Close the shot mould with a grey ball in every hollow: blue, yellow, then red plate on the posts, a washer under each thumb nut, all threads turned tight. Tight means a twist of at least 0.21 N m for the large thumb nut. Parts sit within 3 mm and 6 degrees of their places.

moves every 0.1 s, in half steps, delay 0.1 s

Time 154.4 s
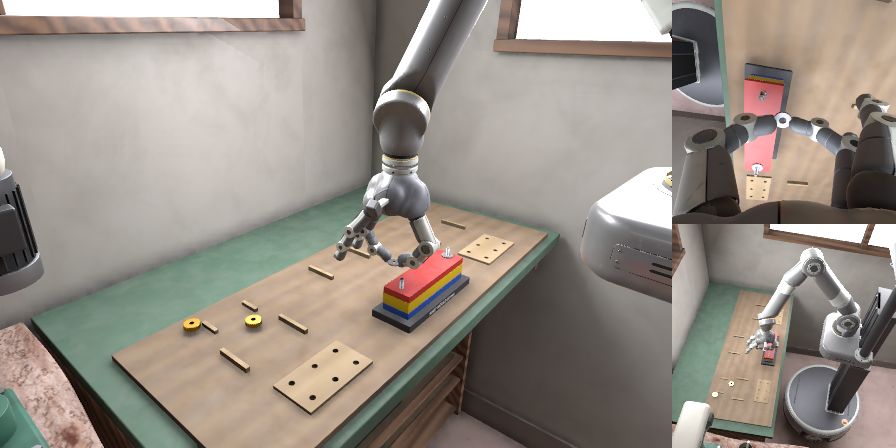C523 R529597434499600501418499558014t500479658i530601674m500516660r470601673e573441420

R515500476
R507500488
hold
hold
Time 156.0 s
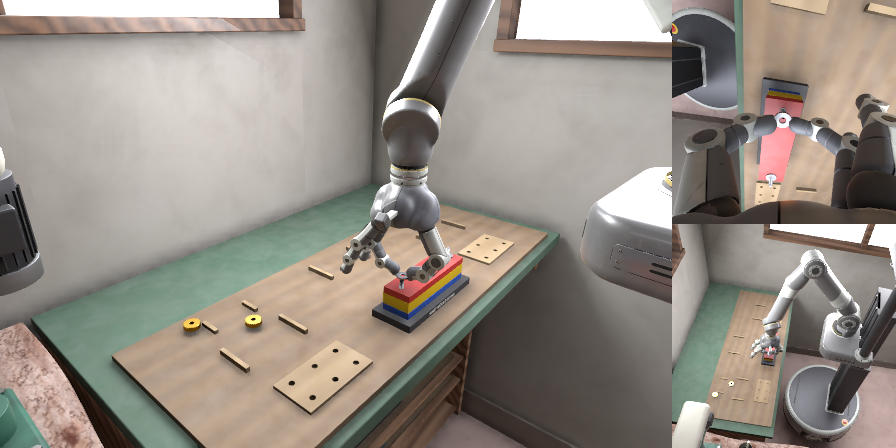C523 R529600428500600500418500558014t500479658i530601674m500516660r470601673e571442418

R500516500
R500514500
R500512500
R501512498t500502499m500496498r500499500
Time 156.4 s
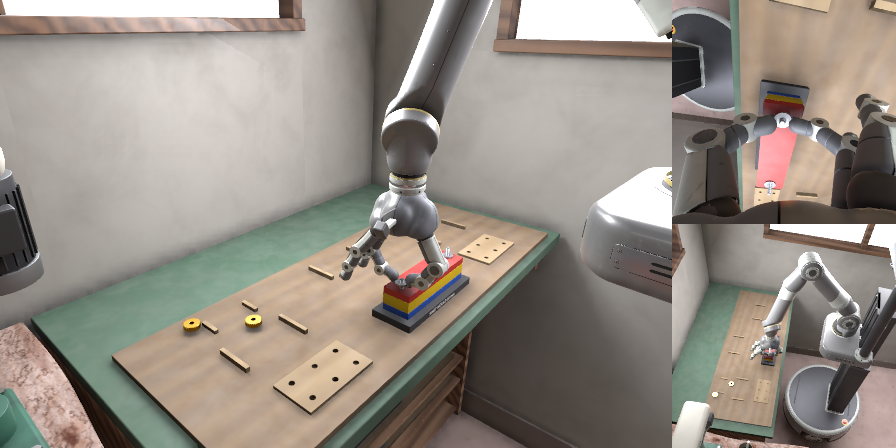C523 R529604428500600500418500558014t500479658i530601674m500516660r470601673e568444419

R500508500t500501499m500499499r500499500
Rt500499500m500501500r500501500
Rt500498500m500502500r500501500
Rt500496500m500504500
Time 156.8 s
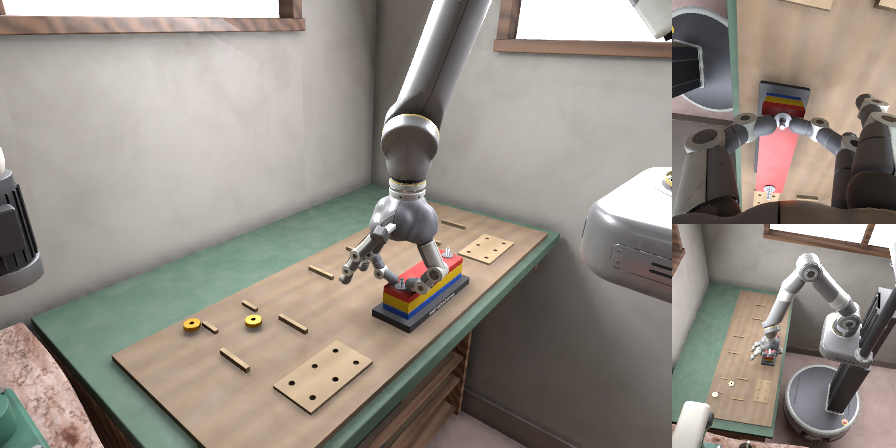C523 R529605428500600500418500558015t500478658i530601674m500517660r470601673e567445419

Rt500495500i500510494m500507500r500509495
Ri500516490r500515490
Rt500498500i500516489r500518488
Ri500514490r500513490
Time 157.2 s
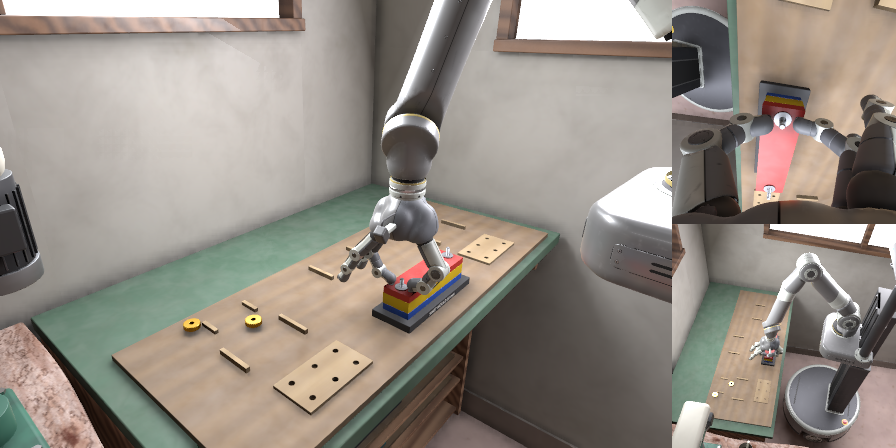C523 R529605428500600500418500558025t500474658i530609669m500522660r470608669e567445419

Ri500509493r500509493
Ri500506495r500505496
Rr500504497
hold
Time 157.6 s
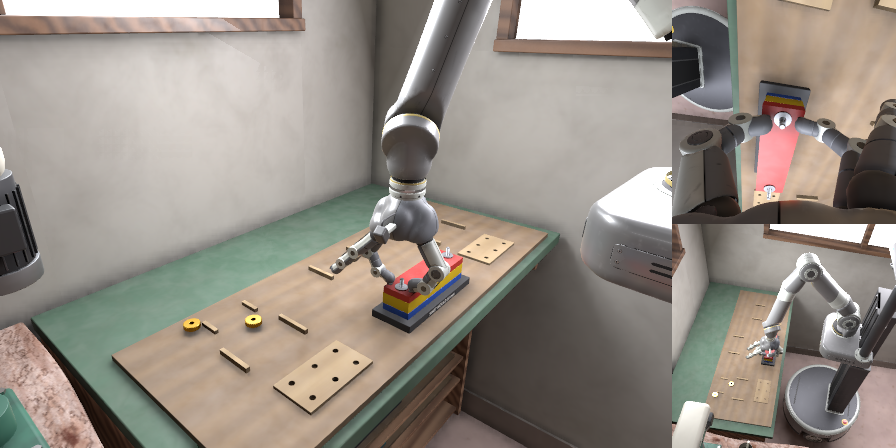C523 R529605428500600500418500558027t500473658i530623658m500524660r470623658e567445419

Ri500501499
hold
R500496500t500496500m500504500
R501480498t500494500m500507500
R494464498
R461462497
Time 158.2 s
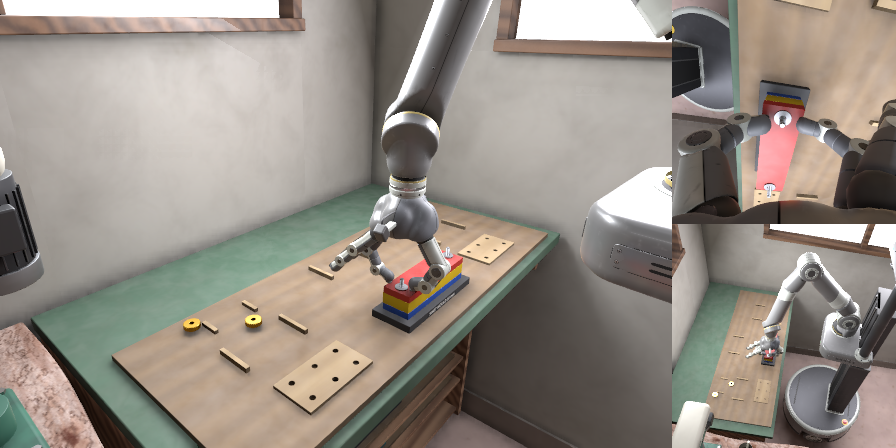C523 R529603428500600500418500558033t500471658i530624657m500527660r470625657e568444419

R423468493
R400482490
R394492490
R394498490
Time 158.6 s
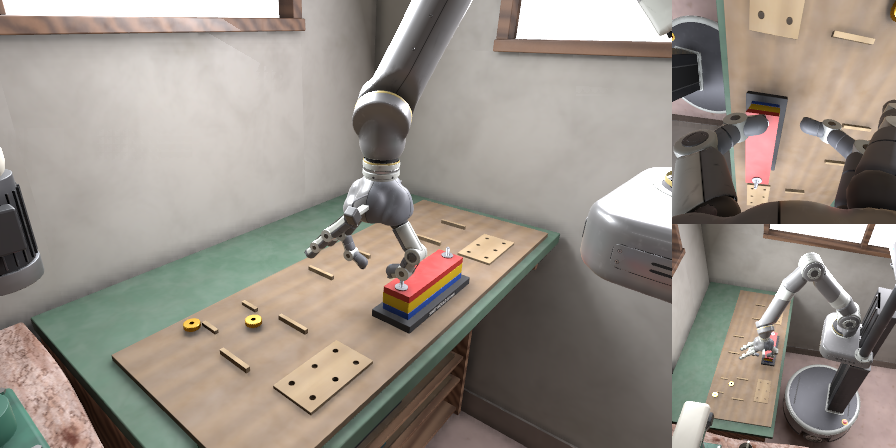C523 R515597426500600500418500558040t500468658i530624657m500531660r470625657e567444416

R392500489
R392502489
R392504489
R394512490
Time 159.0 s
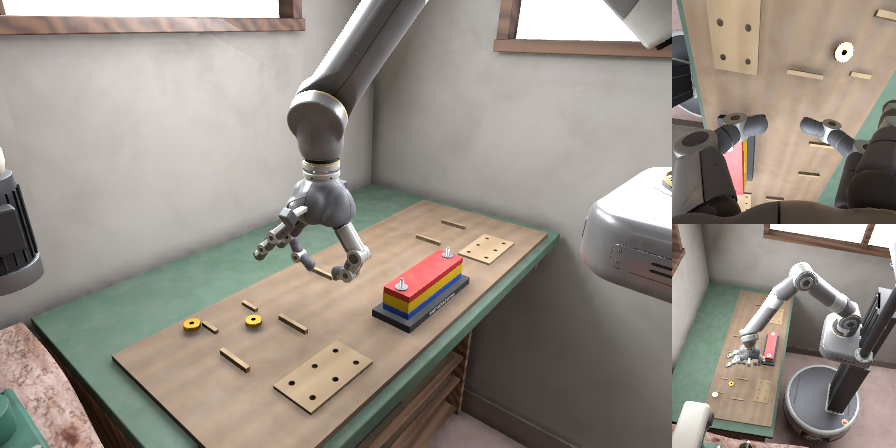C523 R488597424501600500418501558040t500468658i530624657m500531660r470625657e552456415

R398522491
R408538492
R423550493
R451550496
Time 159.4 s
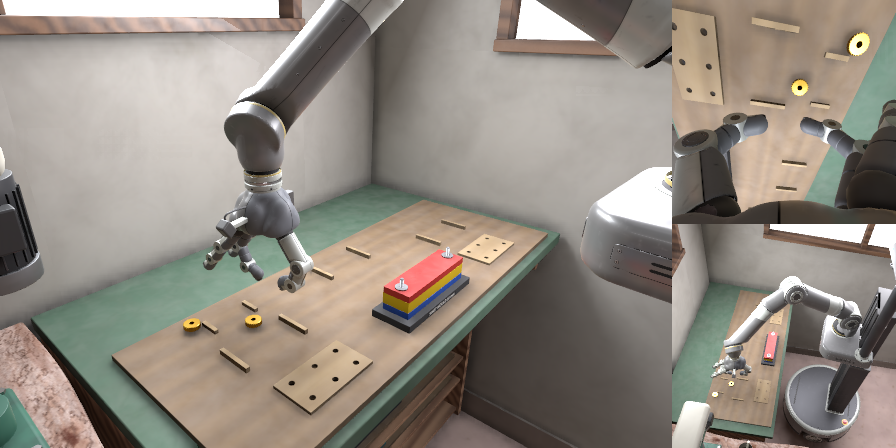C523 R469601422501600500418501558040t500468658i530624657m500531660r470625657e542467414

R479542501
R496528502
R499514502
R500506500
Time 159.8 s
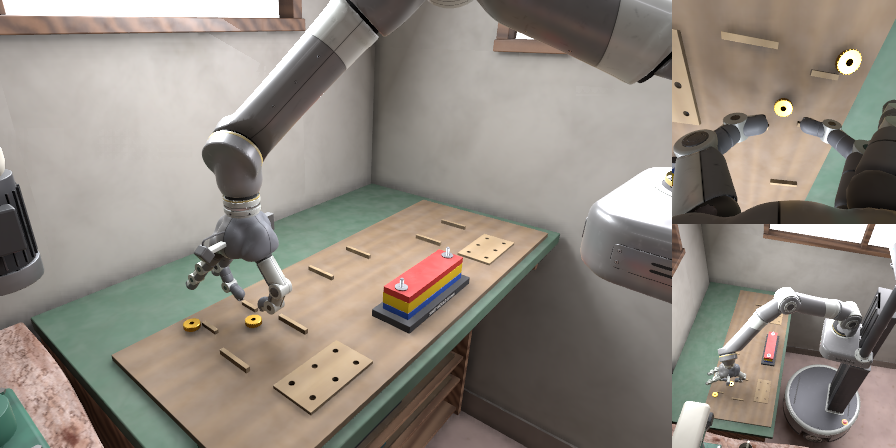C523 R462611422501600500418501558040t500468658i530624657m500531660r470625657e536477413

hold
hold
hold
R500514500e498512509
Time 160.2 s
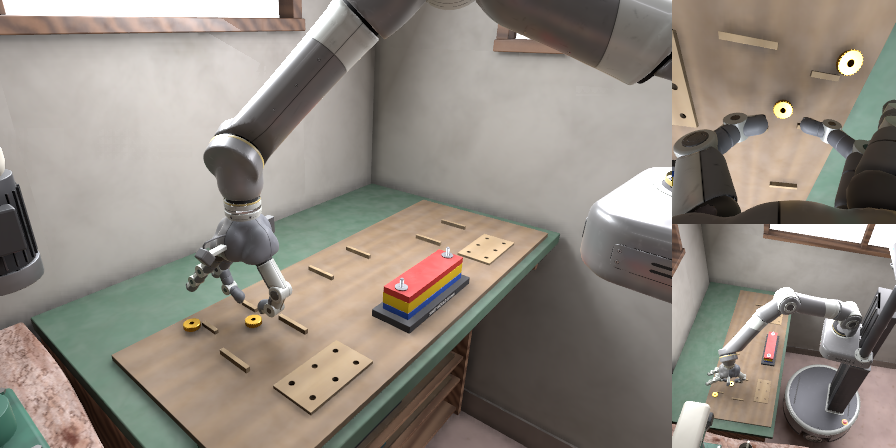C523 R462611421500600500418500558040t500468658i530624657m500531660r470625657e536478413

R501528498
R503540500
R500542500
R500534500
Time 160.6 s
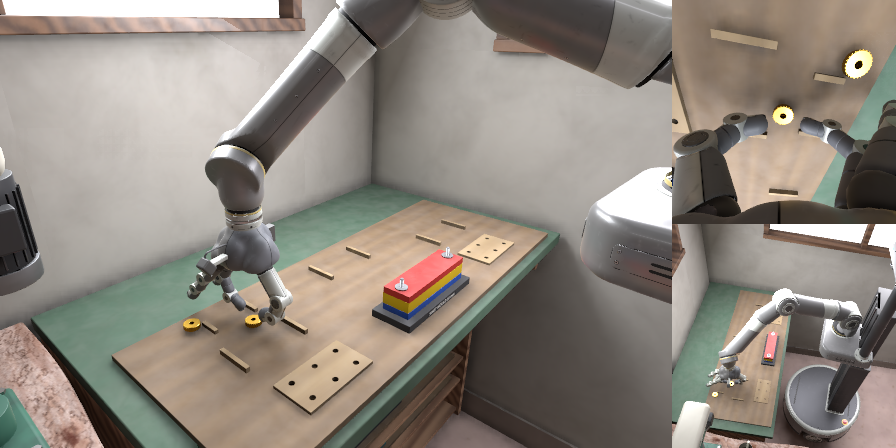C523 R462618421500600500418500558040t500468658i530624657m500531660r470625657e534483415

R499520502
R502508501
hold
hold
